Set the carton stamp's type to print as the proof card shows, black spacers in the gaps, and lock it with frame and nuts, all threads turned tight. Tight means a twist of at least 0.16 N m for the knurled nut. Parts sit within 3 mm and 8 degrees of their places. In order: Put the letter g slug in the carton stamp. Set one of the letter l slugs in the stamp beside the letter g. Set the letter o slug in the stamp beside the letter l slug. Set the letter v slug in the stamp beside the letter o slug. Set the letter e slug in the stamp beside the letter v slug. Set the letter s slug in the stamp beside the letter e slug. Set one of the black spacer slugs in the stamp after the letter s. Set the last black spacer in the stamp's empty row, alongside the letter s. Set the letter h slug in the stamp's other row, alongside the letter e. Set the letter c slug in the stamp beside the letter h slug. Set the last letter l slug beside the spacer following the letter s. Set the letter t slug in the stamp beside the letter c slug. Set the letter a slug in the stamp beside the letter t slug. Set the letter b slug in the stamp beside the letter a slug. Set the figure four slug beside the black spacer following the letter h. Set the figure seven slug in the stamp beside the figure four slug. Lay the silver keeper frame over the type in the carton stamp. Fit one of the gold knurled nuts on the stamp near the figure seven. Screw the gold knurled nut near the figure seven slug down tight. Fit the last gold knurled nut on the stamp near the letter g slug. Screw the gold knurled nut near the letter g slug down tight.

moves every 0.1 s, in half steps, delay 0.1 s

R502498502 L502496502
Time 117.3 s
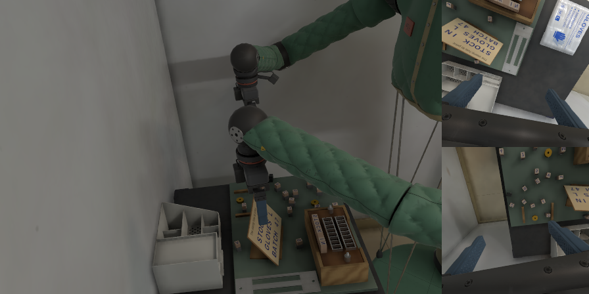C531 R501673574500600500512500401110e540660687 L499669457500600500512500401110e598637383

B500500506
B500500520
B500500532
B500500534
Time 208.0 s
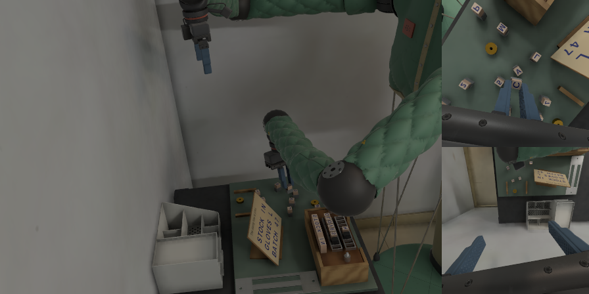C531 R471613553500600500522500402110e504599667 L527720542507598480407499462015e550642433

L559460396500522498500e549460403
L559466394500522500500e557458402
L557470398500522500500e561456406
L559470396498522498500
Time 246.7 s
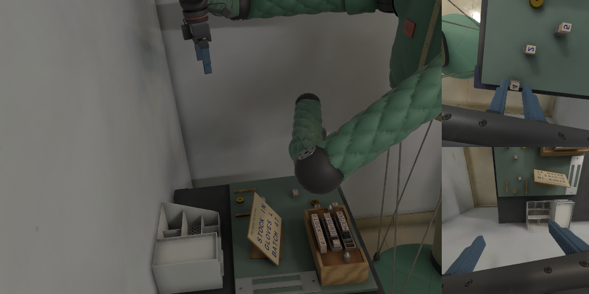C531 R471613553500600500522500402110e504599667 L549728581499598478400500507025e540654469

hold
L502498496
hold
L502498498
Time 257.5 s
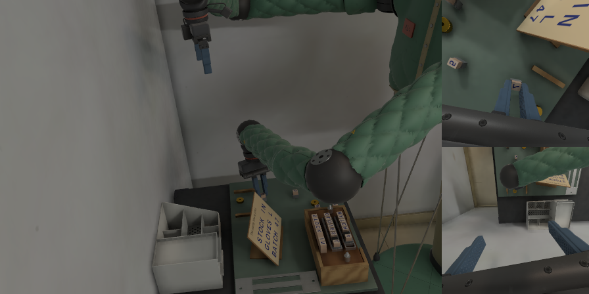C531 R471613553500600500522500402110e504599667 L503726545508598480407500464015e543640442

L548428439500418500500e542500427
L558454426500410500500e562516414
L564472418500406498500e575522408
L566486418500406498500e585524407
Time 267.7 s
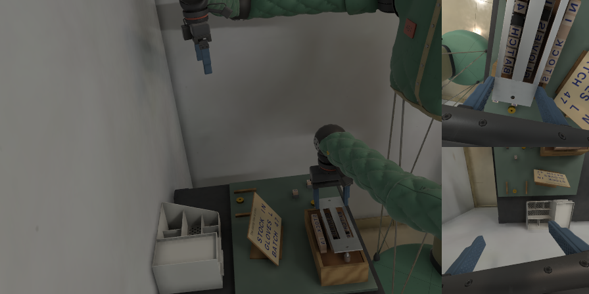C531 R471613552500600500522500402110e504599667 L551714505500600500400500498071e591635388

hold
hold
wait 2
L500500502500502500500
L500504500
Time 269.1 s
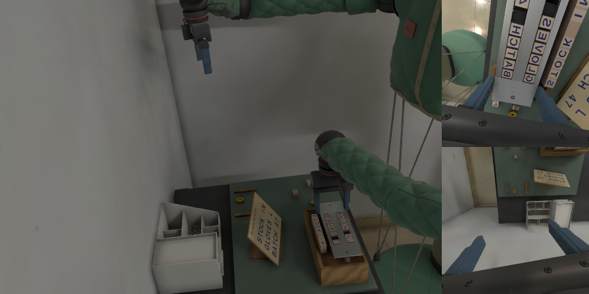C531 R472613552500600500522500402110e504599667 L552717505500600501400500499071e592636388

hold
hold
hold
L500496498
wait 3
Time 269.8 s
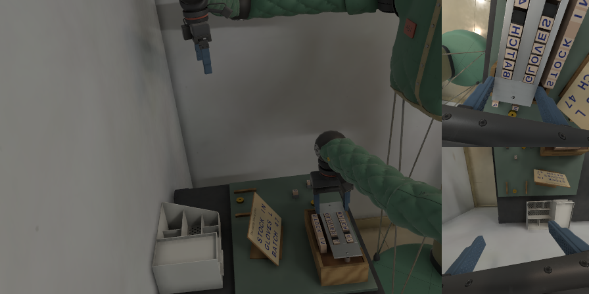C531 R472613552500600500522500402110e504599667 L551717505500600501400500499071e592636388

L502502502
L502508502
L502508502
L502504500
L502502500
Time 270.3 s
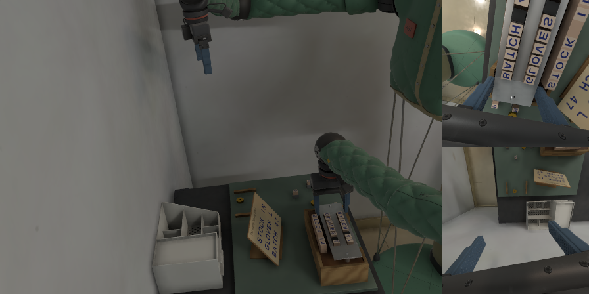C531 R471613552500600500522500402110e504599667 L551719505500600501400500499071e592637389

hold
hold
L502498502500500500512
hold
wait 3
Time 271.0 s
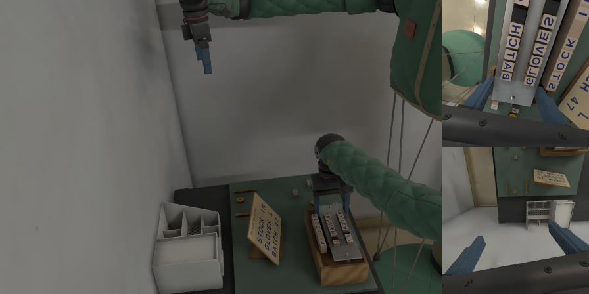C531 R472613552500600500522500402110e504599667 L551719505500600501400500499073e592637389

hold
L502496500
L502484500
L502472504500496500493
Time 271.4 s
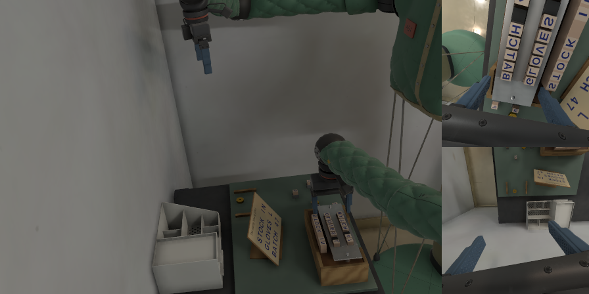C531 R471613552500600500522500402110e504599667 L551718505500600501400500499083e592637388

L499466522500474500500
L493466540500448500482e467516529
L492478552500428500500
L492494552500416500489
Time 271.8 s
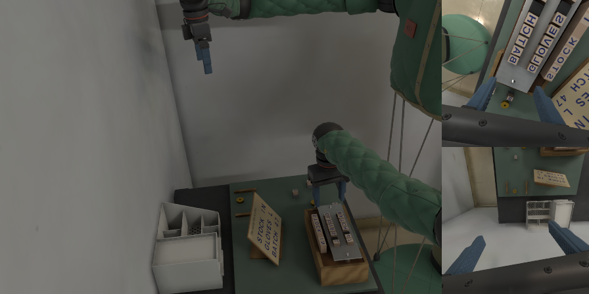C531 R472613552500600500522500402110e504599667 L550712512500600501407500464065e587640393

L494504552500412498500
L494506552500410500489
L494510552498408500500e479560551
L493512550498410500493
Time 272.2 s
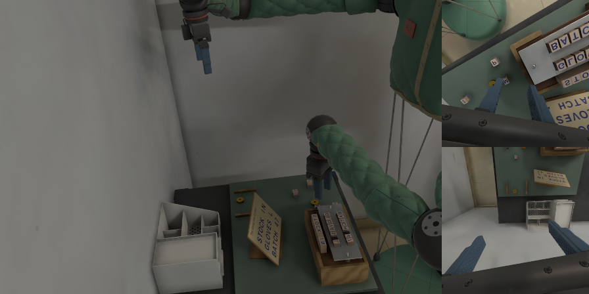C531 R471613552500600500522500402110e504599667 L548714522500600500444500417043e585651400

L493512548500412500500
L493516548500408500500
L495520544500412500500
L495528542500412502500e513566550
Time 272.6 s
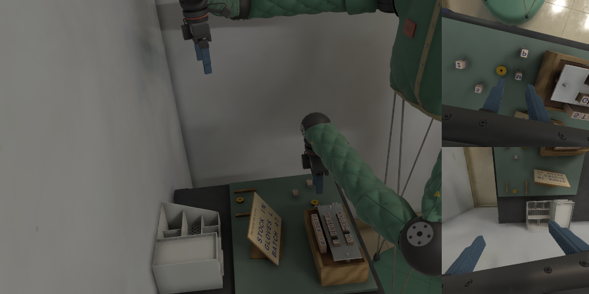C531 R471613553500600500522500402110e504599667 L546718534501600500517500401036e584669415

L497536536500416502500e519562545
L497540528500430500500e523556539
L498536516500456500500
L500530506500482502500
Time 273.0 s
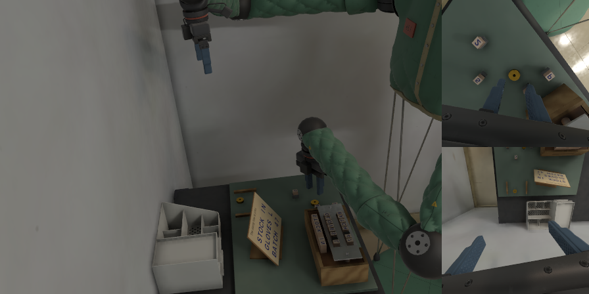C531 R471613553500600500522500402110e504599667 L545725540501600500561499421036e587679422

L502516500500496502500
hold
hold
hold
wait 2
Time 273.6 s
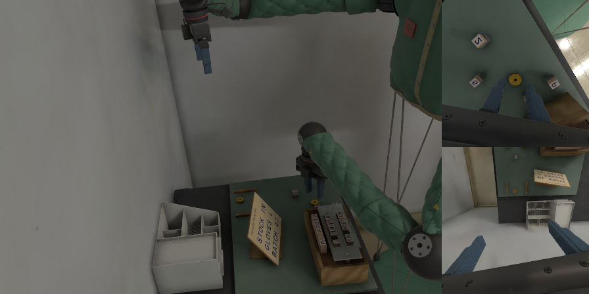C531 R471613553500600500522500402110e504599667 L545729540500600500565500424036e590682424

L502498498
hold
L502498498
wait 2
L502506498
L502516498
L502526500
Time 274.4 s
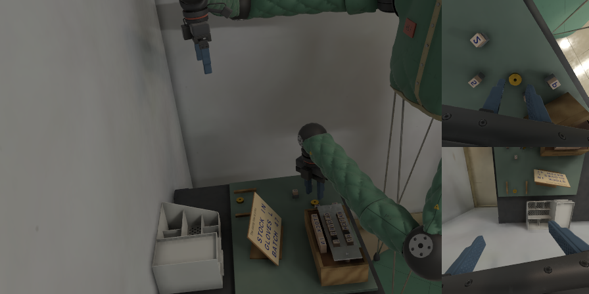C531 R471613553500600500522500402110e504599667 L545731540500600500565500424036e590683423

L502534500
L502532498
L502522498502500502477
hold
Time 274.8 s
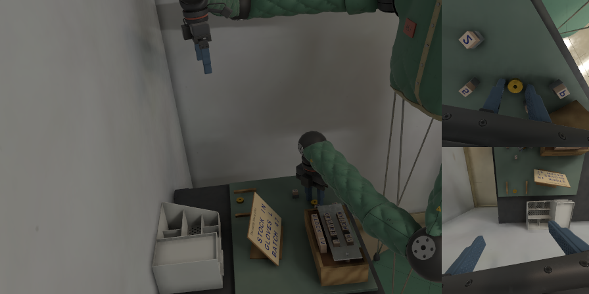C531 R471613553500600500522500402110e504599667 L545738540500600500565500424036e593685424

L504500500
hold
L502494500
L502482498e488490498
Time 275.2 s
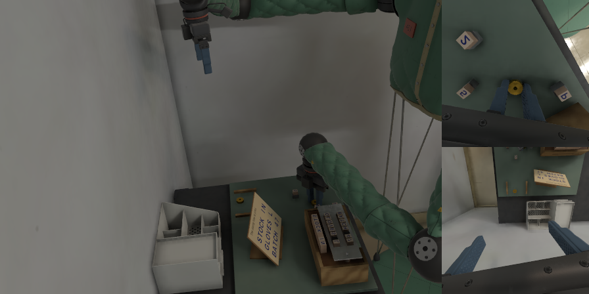C531 R471613553500600500522500402110e504599667 L545738540500600501565501424024e593685424

L502464496500498500500
L504432486500488500500
L505410470500474500500
L508408440500458500500e521476457
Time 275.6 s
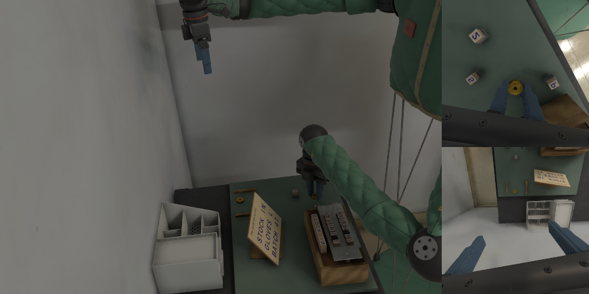C531 R471613553500600500522500402110e504599667 L545724537500600501572501431024e593682420

L511426412498444500500e544474439
L515448388500436498500e570474426
L517470381500438498500e586472421
L516480375500438500500e592466423
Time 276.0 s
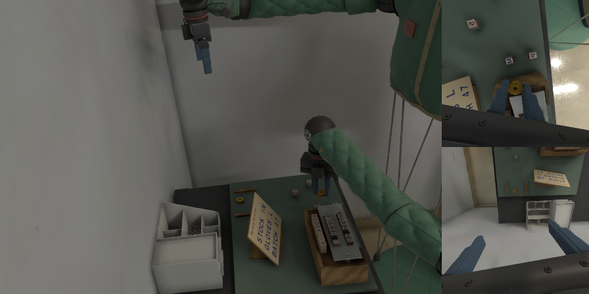C531 R472613553500600500522500402110e504599667 L548713514500600501595500469024e607676405

L516486377498438500500e592462427
L516488377498438500500e594456431
L514484380500438500500e592448435
L514486380500438500500e588442439
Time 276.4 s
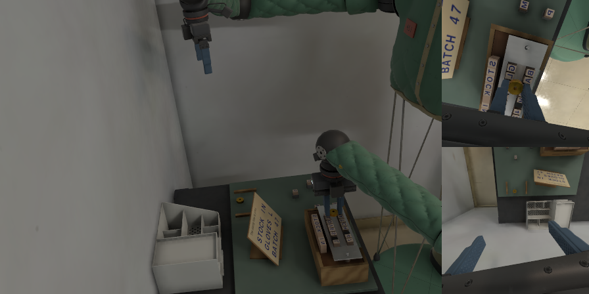C531 R472613552500600500522500402110e504599667 L551710487500600501599500517024e629666388

L516490379498440500500e584440446
L515500388498450500500e575440456
L513510402498464500500
L508520438498480500500
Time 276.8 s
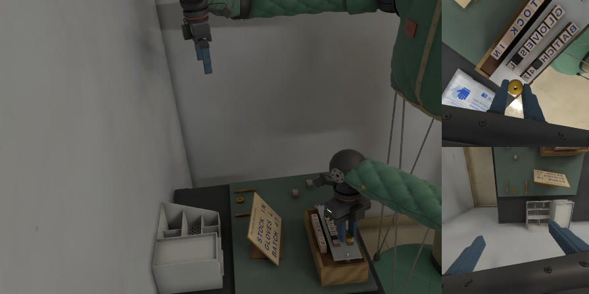C531 R472613552500600500522500402110e504599667 L554710462500600500585500552024e648651377

L503524472
L502516494500498500500
hold
hold
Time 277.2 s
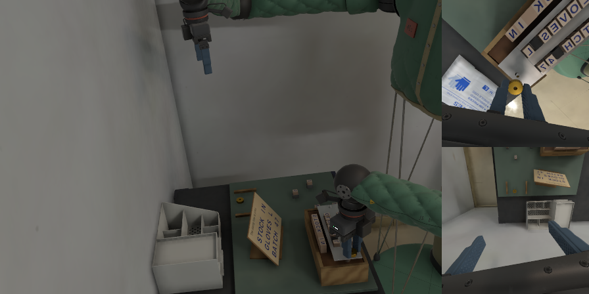C531 R471613552500600500522500402110e504599667 L554714458500600500583500556024e651650377

hold
hold
hold
L500496504
L500496506
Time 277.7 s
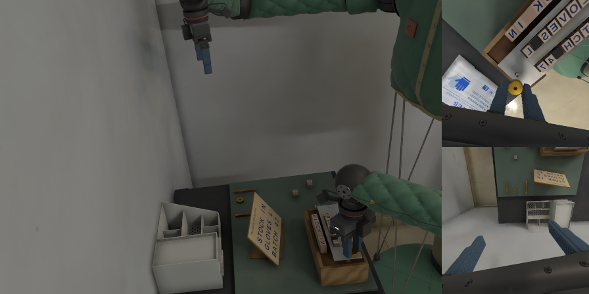C531 R472613552500600500522500402110e504599667 L555714458500600500583500555024e651650377

hold
hold
hold
L498498508
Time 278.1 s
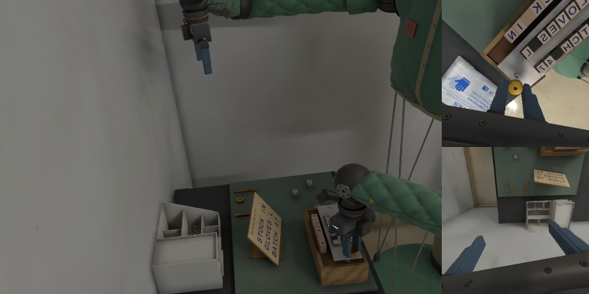C531 R472613552500600500522500402110e504599667 L554714458500600500583500555024e650650377

L494500512
L492502514
L494502512
L496502508
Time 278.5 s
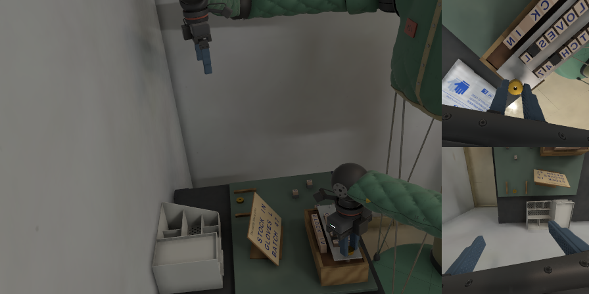C531 R472613552500600500522500402110e504599667 L553715461500600500583500555024e649653378

L500502504
L502502502
L502504502
L500506502
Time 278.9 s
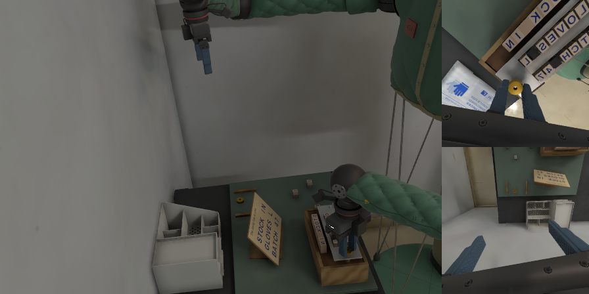C531 R472613552500600500522500402110e504599667 L553716461500600500583500555024e648654379

L502506502500502500500
L502502502500512500500
L502500502500530500500
L502500502500564500500
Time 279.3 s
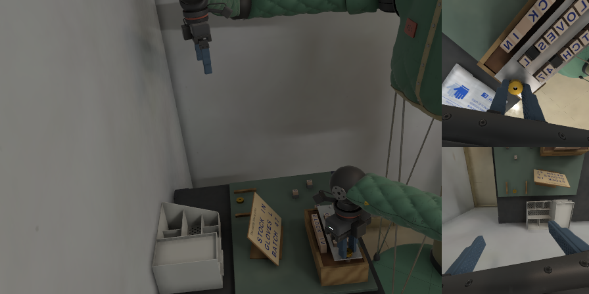C531 R472613552500600500522500402110e504599667 L552717461500600500587500550024e648654379

L502500502500596500500e478480491
L500500502500608500500
L500500502500612500500
L500500502500612502500
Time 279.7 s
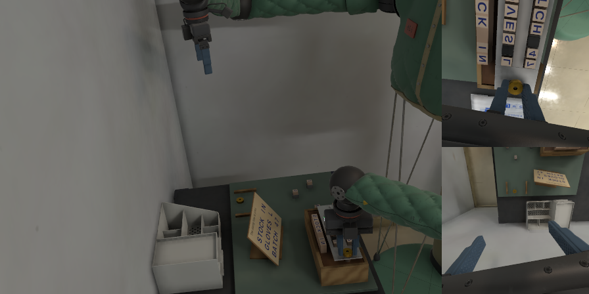C531 R472613552500600500522500402110e504599667 L552717461500600500596500471024e645648376

L500500502500614502500e480480495
L500500502500614500500
L500500502500612500500
L500500502500614502500
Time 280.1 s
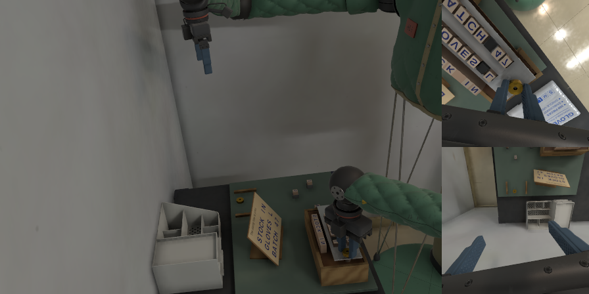C531 R472613552500600500522500402110e504599667 L552717461500600500541500409024e642644374

L500500502500614502500
L500500504500616500500e478482495
L500500504500614500500
L500500504500612502500
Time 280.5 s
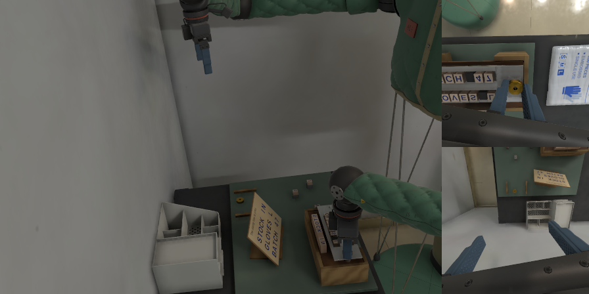C531 R472613552500600500522500402110e504599667 L552717461501600500468500405024e640640373

L502500504500616502500
L502500504500614500500
L502500504500612500500
L502500504500614500500e482484497
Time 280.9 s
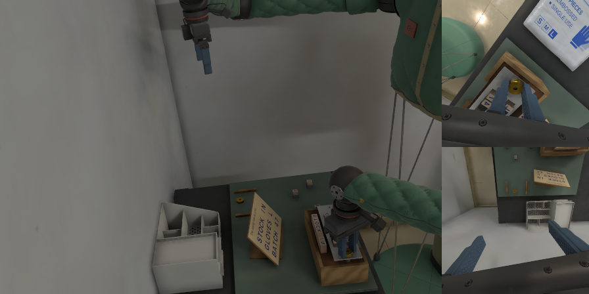C531 R472613552500600500522500402110e504599667 L552717461501600500408500462024e638637372

L502500502500616500500
L502500502502612500500
L502500502502610500500
L502500502500612500500
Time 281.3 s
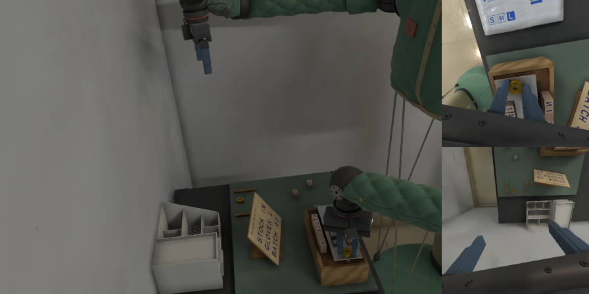C531 R472613552500600500522500402110e504599667 L552717461500600500411500545024e636633371

L502500502500616502500
L502500502500612502500e480482499
L502500502500612500500
L502500502500610500500
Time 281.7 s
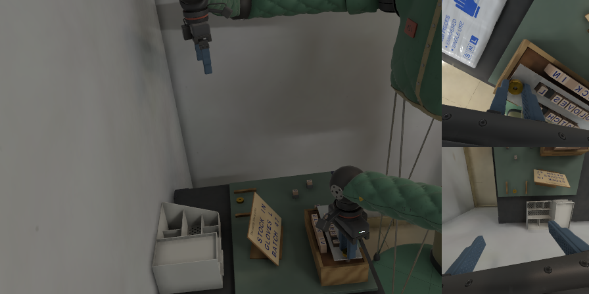C531 R472613552500600500522500402110e504599667 L553717461500600500476500597024e634629370

L502500502500574500500
L502500502500530500500
hold
hold
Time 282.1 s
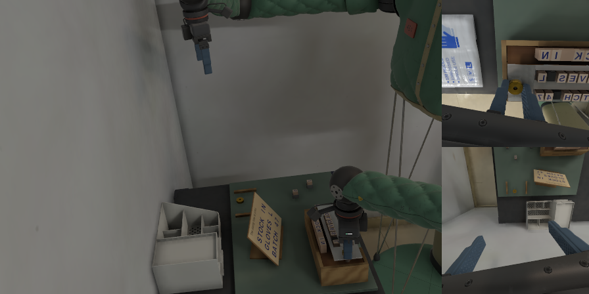C531 R472613552500600500522500402110e504599667 L553717461500600500519500598024e632627370

L502498502500488500510
L502498502500470500508
L502496502500436500500
L502496504500406500500
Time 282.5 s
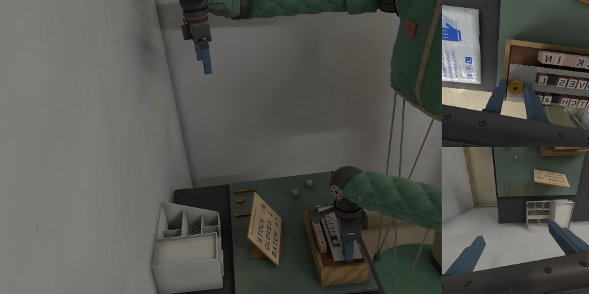C531 R472613552500600500522500402110e504599667 L553717461500600500502500600032e633627370

L500496504500392500500
L500498502500390500500
L502498502500386500500e500516504
L502498502500388500500
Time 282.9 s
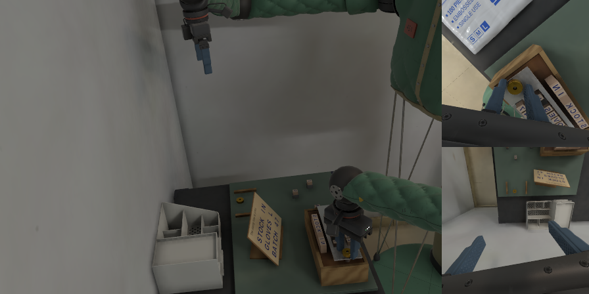C531 R472613552500600500522500402110e504599667 L552717461500600500428500570032e635631371

L502498502498388500500
L502498502498388500500
L502496502500388500500
L502496502500390500500e500516506
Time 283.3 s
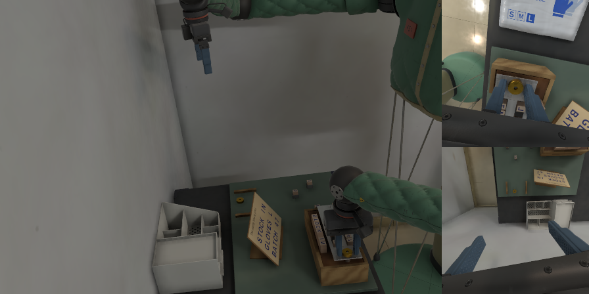C531 R472613552500600500522500402110e504599667 L552717461500600500400500491032e637634372

L500498502500388500500
L500498502500388500500
L502498502500388500500
L502498502500390500500
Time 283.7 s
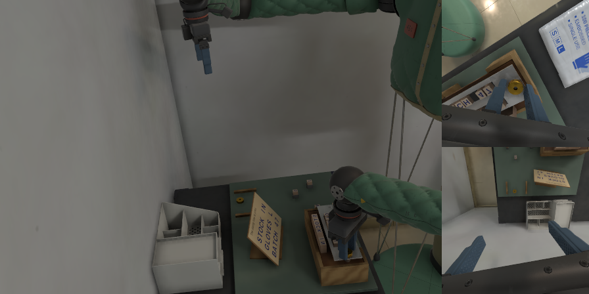C531 R472613552500600500522500402110e504599667 L552717461500600501442501419032e639638372

L502498502500390500500e500520508
L502496502500390500500
L500496502500386500500
L502498504500386500500
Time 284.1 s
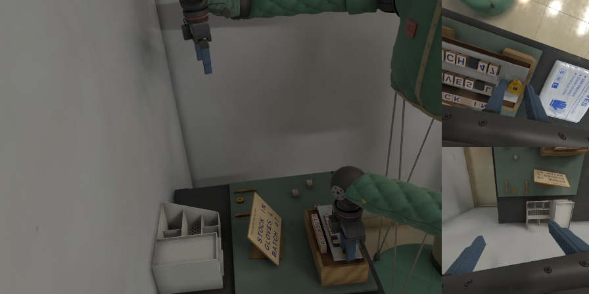C531 R472613552500600500522500402110e504599667 L552717461500600501533501406032e642643374

L502498504500390500500
L500498502500388500500e500524510
L500498500500388500500
L502496502500388500500
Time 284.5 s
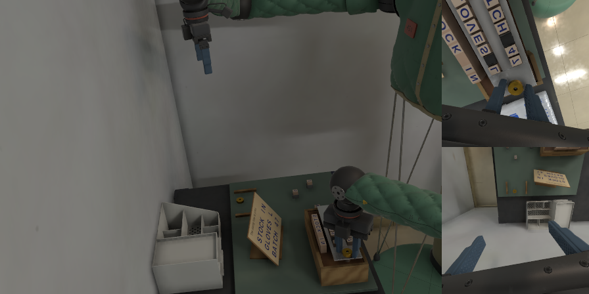C531 R472613552500600500522500402110e504599667 L552717461500600501593501462032e644647376

L502496502500388500500
L502498502500388500500
L502498502500392500482e503532518
L502498502498438500500
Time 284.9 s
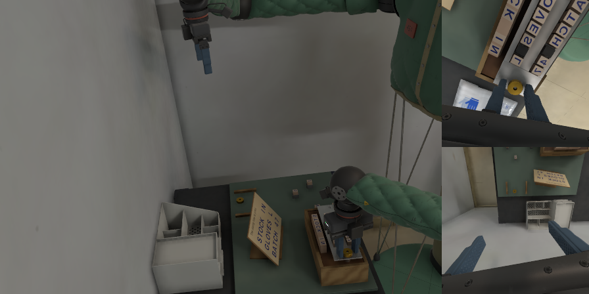C531 R472613552500600500522500402110e504599667 L553717461500600501590500545032e648653378

L500498502498496500500
L502498502500550500500
L502498502500592500500
L502498502500610500500e478476491
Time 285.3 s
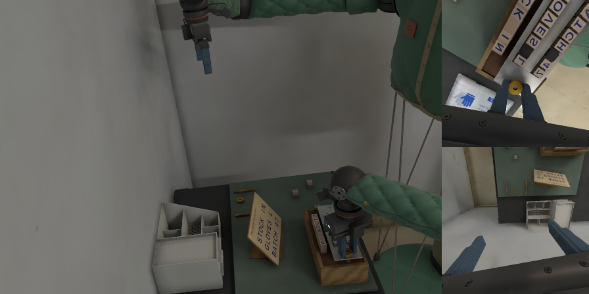C531 R472613552500600500522500402110e504599667 L552717461500600500596500528022e647653378

L502498502500614500500
L502498502500610500500
L502498504500610500500
L502498504500612500500
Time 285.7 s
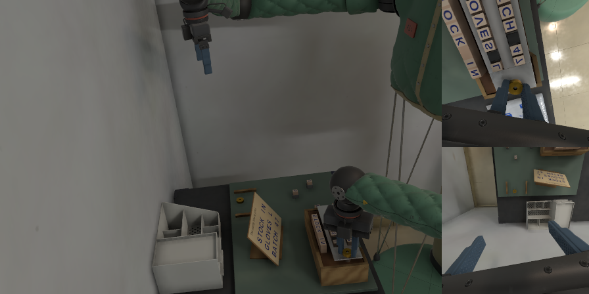C531 R472613552500600500522500402110e504599667 L552717461500600500577500436022e644646375

L502498504500610500500e476480495
L502498502500610500500
L502498502500612500500
L502498502500614500500
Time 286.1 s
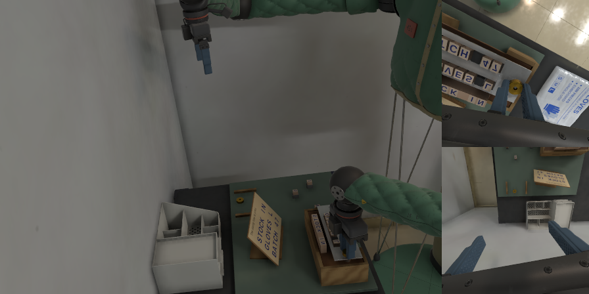C531 R472613552500600500522500402110e504599667 L552717461500600500503500400022e641641373

L502498504500612500500
L502498504500610500500
L502498504500612500500
L502498502500612500500e480484497
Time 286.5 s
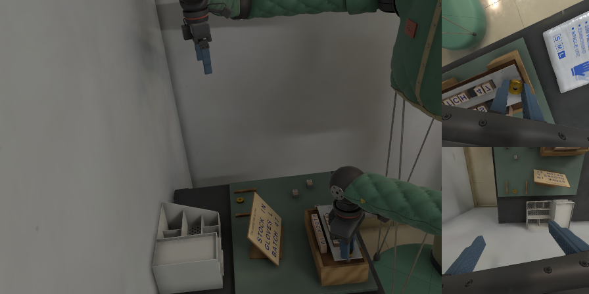C531 R472613552500600500522500402110e504599667 L552717461500600500426500433022e639638372

L502498502500610500500
L502498502500612500500
L502498502500610500500
L502498502500612500500
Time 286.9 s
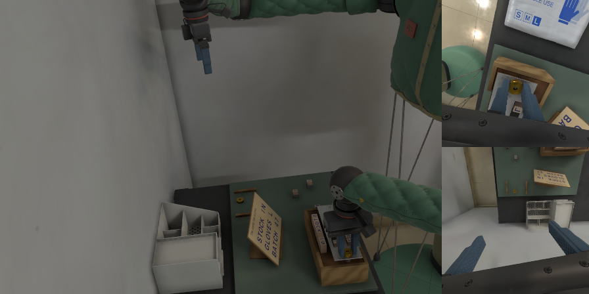C531 R472613552500600500522500402110e504599667 L552717461500600500400500500022e637634372

L502498502500612500500e482484499
L502498504500614500500
L502498504500614500500
L502498502502612500500
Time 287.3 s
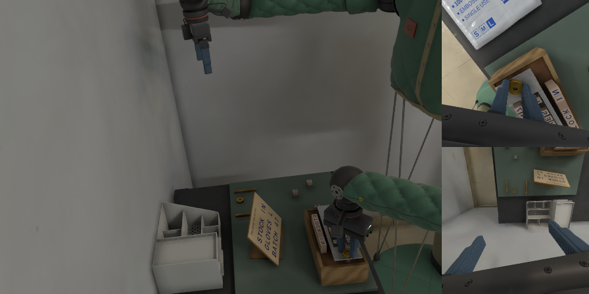C531 R472613552500600500522500402110e504599667 L552717461500600500443500582022e634630371

L502498502500612500500
L502498502500610500500
L502498502500582500500
L502498502500538500500
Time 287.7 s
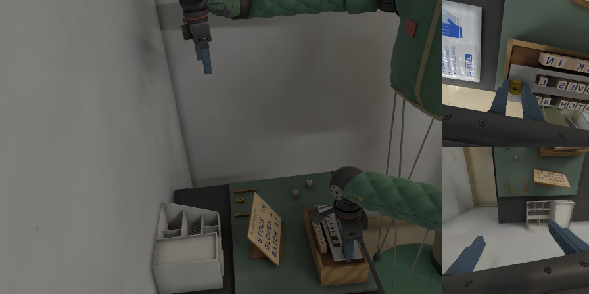C531 R472613552500600500522500402110e504599667 L552717461500600500516500599022e633627370

hold
hold
L502498502500488500510e488500502
L502498502500470500509
